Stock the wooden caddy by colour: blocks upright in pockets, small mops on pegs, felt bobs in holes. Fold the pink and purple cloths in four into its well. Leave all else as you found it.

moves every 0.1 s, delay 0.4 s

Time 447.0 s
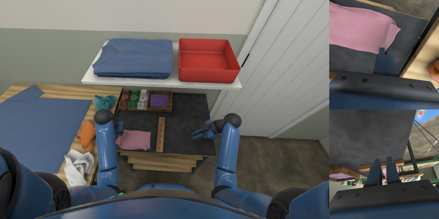C554 R542677331440580502496500400016e558651255 L435679335501599513400501501003e446652255 E503554

L510495499502500503500
L510496499502500503500
L510496500501500503500
L511497500501500504500
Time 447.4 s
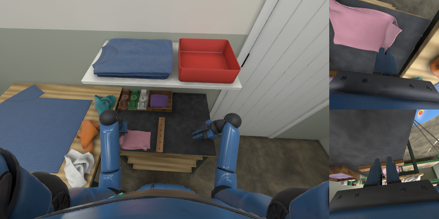C554 R542677331440580502496500400016e558651255 L440676335496599517400496501003e447652253 E503554

L511499499501500504500
L511500499500499504500
L511501499500499504500
L511503499499500504500
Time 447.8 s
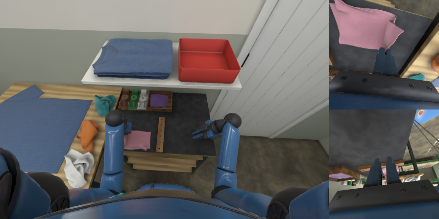C554 R542677331440580502496500400016e558651255 L444674334492598519400492501003e447652252 E503554

L510504499499500504500
L509504499499499504500
L509505499499499504500
L509506499498499504500
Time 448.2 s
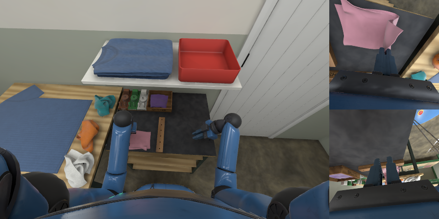C554 R542677331440580502496500400016e558651255 L449674334485597519401485500003e448652252 E503554

L509505499499499504500
L509506500499500504500
L509507500499500504500
L509507499499499504500
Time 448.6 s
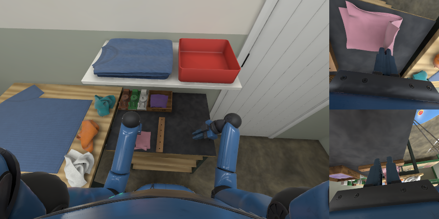C554 R542677331440580502496500400016e558651255 L453676334479596517402479499003e448652252 E503554

L508507499499499505500
L508507499499499505500
L508507500499499504500
L508507500499499504500
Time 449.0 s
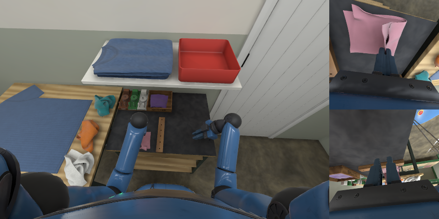C554 R542677331440580502496500400016e558651255 L457679334473595515404473499003e449652254 E503554

L508507499499500505500
L508507499499500505500
L508507500499499505500
L508507500500499505500
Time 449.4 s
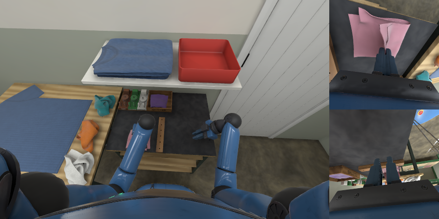C554 R542677331440580502496500400016e558651255 L460682333466593513406466498003e451652256 E503554

L508507499500500505500
L507507499499500506500
L507506500499500506500
L505503500
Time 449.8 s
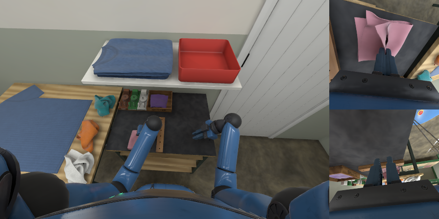C554 R542677331440580502496500400016e558651255 L464686333459590511409459497003e453651258 E503554

hold
hold
hold
L502502500500499503500
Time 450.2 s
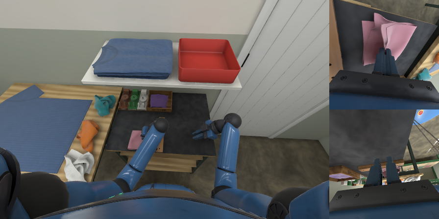C554 R542677331440580502496500400016e558651255 L467689333451587510413451498003e455651260 E503554

L505505500500499505500
L505504500499500504500
L504503500499500503500
hold
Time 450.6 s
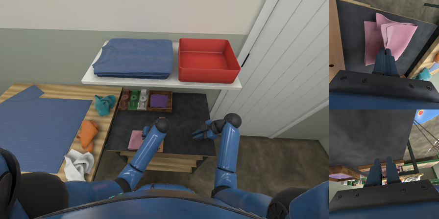C554 R542677331440580502496500400016e558651255 L468689333451586510413451498003e455651260 E503554

hold
hold
hold
L500501500500500502500
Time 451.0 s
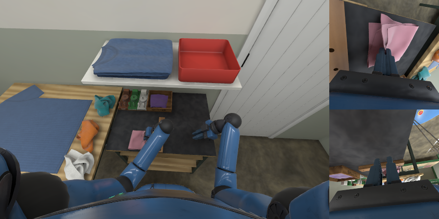C554 R542677331440580502496500400016e558651255 L470691333445583509416445497003e457650262 E503554

L500502500500500505500
L500502500500500506500
L500502500500500505500
hold
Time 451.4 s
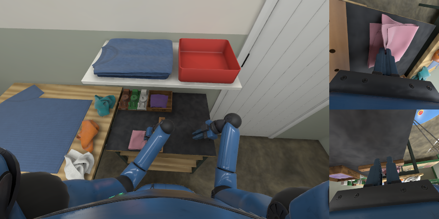C554 R542677331440580502496500400016e558651255 L470691333445583509417445497003e457650262 E503554

hold
hold
L500500500500500500515
L500500500500500500511
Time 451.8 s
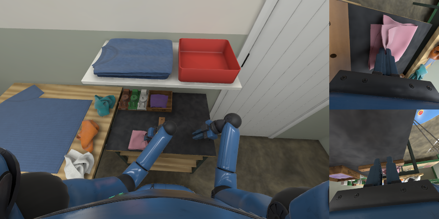C554 R542677331440580502496500400016e558651255 L470692333439579509421439497003e459650263 E503554

hold
hold
hold
hold
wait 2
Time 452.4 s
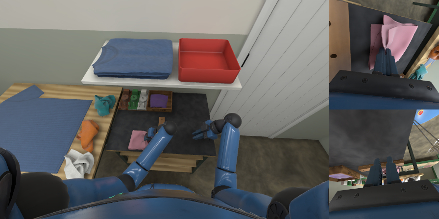C554 R542677331440580502496500400016e558651255 L470692333439579509421439497011e459650263 E503554

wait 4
L502497499
L503495499501500499500
L504495500501501499500
L504497500501501499500
hold
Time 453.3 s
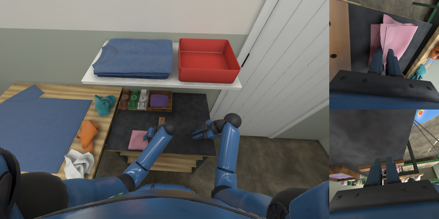C554 R542677331440580502496500400016e558651255 L470692333439579509421439497014e459650263 E503554

L500499500
hold
hold
hold
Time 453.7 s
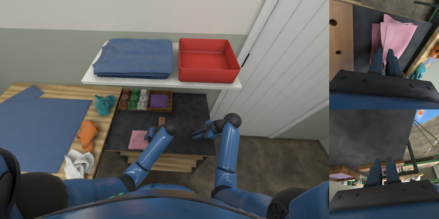C554 R542677331440580502496500400016e558651255 L472690333440579511420440497014e459650263 E503554

L503499500500500499500
L505497499501501497500
L505496499502501497500
L505497499501501497500
L506497499501501497500
L505497499501501497500
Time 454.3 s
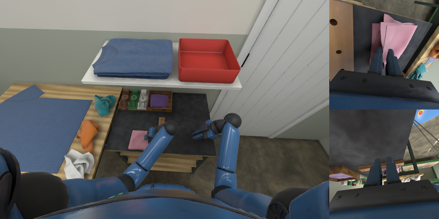C554 R542677331440580502496500400016e558651255 L472690333441580511419441497014e459650263 E503554

L505497500501501497500
L505497500501501497505
L503497499500500494500
L500496499499499491511
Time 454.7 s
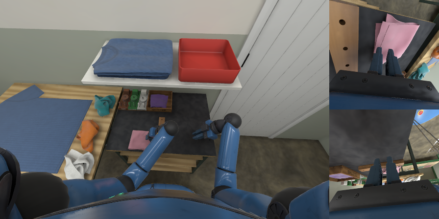C554 R542677331440580502496500400016e558651255 L474689333445582513417444497014e459650262 E503554

L499496500499498489500
L499496500498498487506
L498497500497498487500
L497498500496499487506
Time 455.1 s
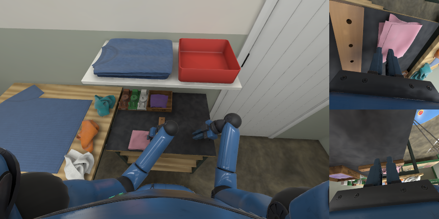C554 R542677331440580502496500400016e558651255 L476687333452586514413451498022e457651261 E503554

L496500500496499486500
L495501500496499487503
L496501500496499489500
L497500500497499491500
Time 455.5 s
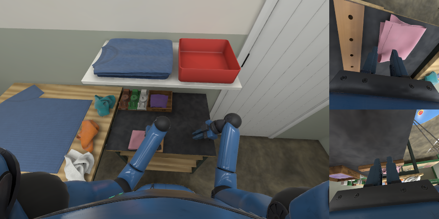C554 R542677331440580502496500400016e558651255 L476686333466593511406467496031e455651260 E503554

L498500500498499495500
L499500500500500498500
hold
L500500500500500500500
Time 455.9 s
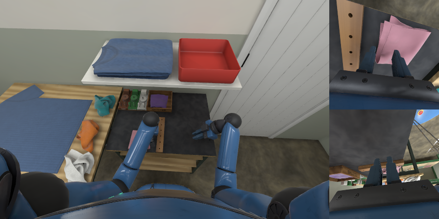C554 R542677331440580502496500400016e558651255 L474686333485599505401485496040e453651260 E503554

L500501500
L500504500
L500507500499501500500
L500508500
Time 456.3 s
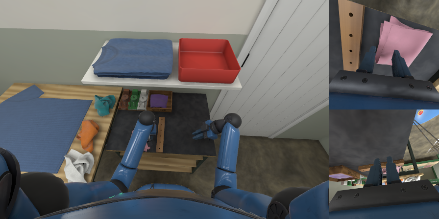C554 R542677331440580502496500400016e558651255 L473686333490599504401490496040e452651259 E503554

L500509501499501500500
L500510500498501500500
L500510501498502500500
L500509501
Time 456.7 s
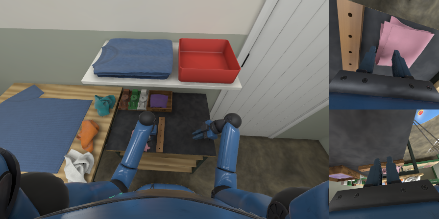C554 R542677331440580502496500400016e558651255 L474688333490599503401490497040e452651259 E503554

L500508500499501499500
L500506500
L500504500500500500500
L501503500
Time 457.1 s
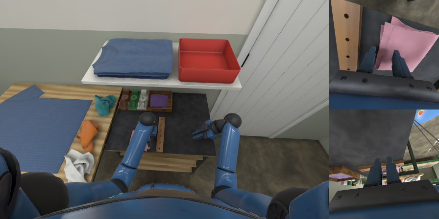C554 R542677331440580502496500400016e558651255 L474692333490600501400490499040e452651260 E503554

L501503500
L500503500
hold
L499502499
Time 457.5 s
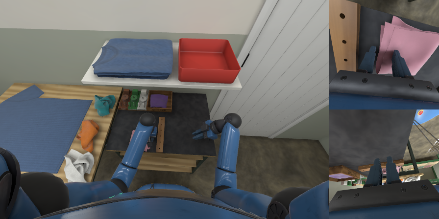C554 R542677331440580502496500400016e558651255 L474695333491600500400491500040e452651260 E503554

hold
hold
L499502500500500501495
L499502500500500501490
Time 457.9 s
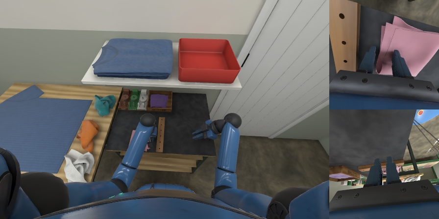C554 R542677331440580502496500400016e558651255 L474696333491600500400491500040e452651260 E503554

L497502500500500502500
L496502500500500502494
L496502499500500502500
L496502499500500503493
L495502500500500503500
L495502500500500503500
